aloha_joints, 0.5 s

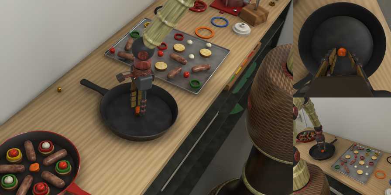R joints -3 36 36 79 0 29 157, 627 36 49, -1 0 -100, -44 90 1, 45. Torso joints 411. Base. Camera 621 1237 1226, -1 -73 -68, -100 -5 7
[-0.057, 0.627, 0.636, 1.372, 0.007, 0.511, 2.737, 0.34, 0.411, 0.000, 0.000, 0.000]

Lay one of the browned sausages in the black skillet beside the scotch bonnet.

[0.052, 0.483, 0.656, 1.494, 0.011, 0.514, 2.509, 0.31, 0.411, 0.000, 0.000, 0.000]
